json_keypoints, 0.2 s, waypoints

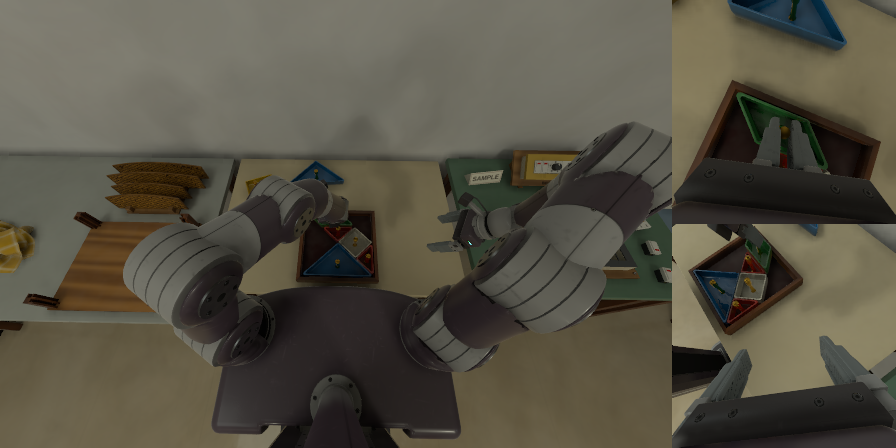R 342 -293 171, 26 51 -82, 89 -45 0, 94. L 459 31 69, 45 10 -89, 22 -98 0, 15. Base. Camera 7 -1 830, 48 1 -88, 2 -100 0
{"right": {"points": [311.8, -354.4, 269.8, 291.5, -267.1, 171.7, 393.3, -318.4, 171.2]}, "left": {"points": [404.6, 18.7, 174.9, 462.8, 14.1, 68.6, 455.2, 48.4, 68.7]}, "base": [0.0, 0.0, 0.000]}

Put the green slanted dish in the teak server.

{"right": {"points": [311.6, -354.1, 270.0, 291.4, -267.0, 171.8, 393.2, -318.2, 171.5]}, "left": {"points": [404.6, 18.8, 170.3, 461.4, 21.4, 64.1, 457.0, 40.9, 64.2]}, "base": [0.0, 0.1, 0.000]}
